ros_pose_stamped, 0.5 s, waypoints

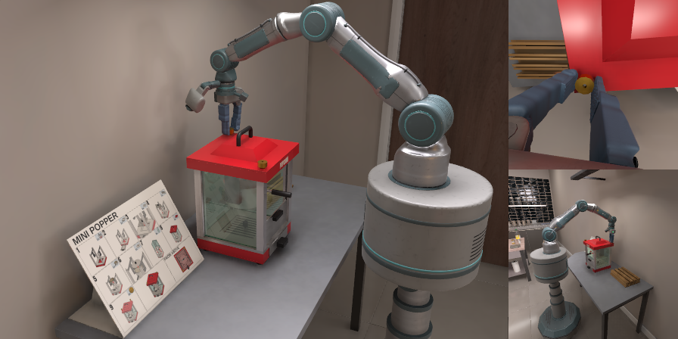R 703 86 364, -1 0 -100, 10 99 0, 27. Base. Camera -487 1380 959, 59 -71 -39, -77 -64 0
pose: {position: {x: 0.7033, y: 0.0865, z: 0.3637}, orientation: {x: -0.051, y: -0.999, z: 0.000, w: 0.005}}
gripper: {position: 0.0268}
base: {forward: 0.0000, left: 0.0000, turn_left: 0.000}

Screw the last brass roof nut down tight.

pose: {position: {x: 0.7084, y: 0.0851, z: 0.3643}, orientation: {x: -0.243, y: -0.970, z: 0.000, w: -0.001}}
gripper: {position: 0.0000}
base: {forward: 0.0000, left: 0.0001, turn_left: 0.000}
